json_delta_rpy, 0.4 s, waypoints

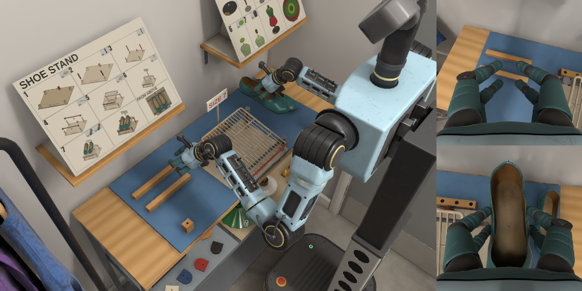R 566 -172 171, 62 3 -78, 11 -99 5, 54, tips 19 -35 131, 19 35 131, -19 40 131, -19 -38 131. L 511 330 211, 68 19 -71, 26 -97 0, 21, tips 19 18 130, 19 -19 131, -19 -18 131, -19 19 131. Base. Camera -184 835 1253, 46 -47 -75, -73 -68 -2

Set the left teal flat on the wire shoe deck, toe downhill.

{"right": {"position": {"x": -78.2, "y": 89.9, "z": 59.2}, "rotation": {"roll": 1.4, "pitch": -7.7, "yaw": -4.5}, "grip": 0.35, "thumb": {"thumb_x": 0.0, "thumb_y": 9.7, "thumb_z": -1.4}, "index": {"index_x": 0.0, "index_y": -15.6, "index_z": -2.7}, "middle": {"middle_x": 0.0, "middle_y": -16.6, "middle_z": -2.0}, "ring": {"ring_x": 0.0, "ring_y": 15.4, "ring_z": -1.9}}, "left": {"position": {"x": 0.3, "y": 0.2, "z": -0.2}, "middle": {"middle_x": 0.0, "middle_y": -0.3, "middle_z": -0.2}, "ring": {"ring_x": 0.0, "ring_y": -0.1, "ring_z": 0.0}}, "base": {"forward": -0.1, "left": 0.0, "turn_left": 0.0}}
